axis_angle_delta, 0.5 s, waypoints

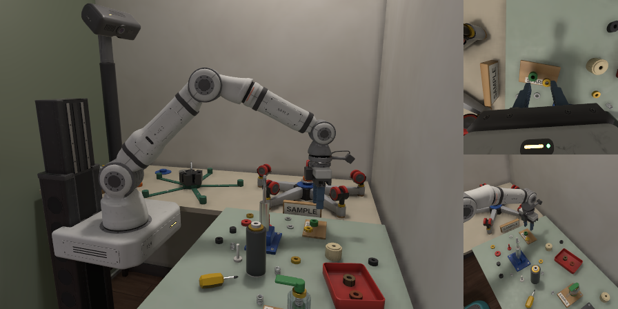R 667 155 97, 0 0 -100, 27 -96 0, 40. Camera 704 -822 465, -30 93 -22, 95 31 -1

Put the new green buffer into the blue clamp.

position: -0.8 2.4 -5.1; rotation: 0.09 0.13 0.99 1.8
